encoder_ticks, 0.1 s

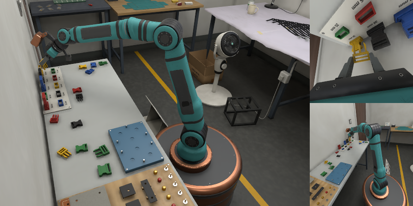R joints 66 15 90 22 31 -30, 463 -800 952, 46 -56 -69, 77 63 0, 47. Base. Camera 1007 482 1632, -61 -51 -60, -66 75 4
2800,2213,3075,2298,2404,1711,47,0,0,2048

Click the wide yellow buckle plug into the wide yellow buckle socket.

2843,2237,3065,2615,2445,1310,37,0,0,2048
